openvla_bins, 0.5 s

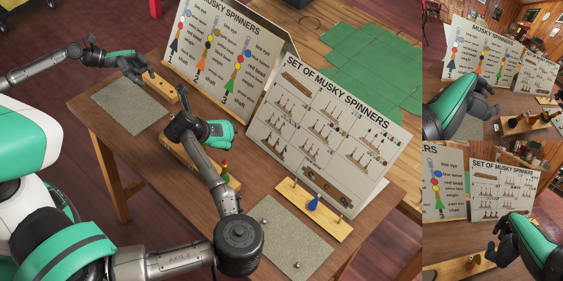R 15 -10 1276, -7 26 96, 99 -13 11, 8, tips 18 30 106, 18 64 108, 6 43 74, -10 40 66, -22 39 59. L -195 -187 1398, 68 73 8, -62 62 -47, 14, tips 15 -27 124, 15 -68 126, 6 -43 74, -10 -40 66, -21 -39 60. Base. Camera 1181, 1 -60 -80

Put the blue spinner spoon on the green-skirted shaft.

204 158 107 128 170 184 23 128 128 128 128 128 128 128 128 128 128 128 128 128 128 128 128 128 128 128 128 128 37 128 128 128 128 128 128 128 128 128 128 128 128 128 128 128 128 128 128
